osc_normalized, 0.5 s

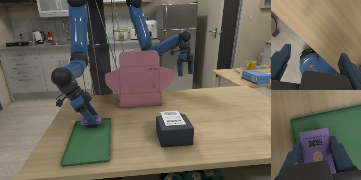R 517 -424 846, 27 38 -89, 82 -58 0, 54. L 538 224 919, 13 -5 -99, -1 -100 5, 94. Base. Camera 1206 -751 1247, -72 60 -35, 65 76 -4

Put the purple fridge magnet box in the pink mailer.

[-0.292, 0.124, 0.198, -0.094, 0.104, -0.468, 0.07, 0.000, 0.000, 0.000, 0.000, 0.000, 0.000, -1.00, 0.000, 0.000, 0.000]
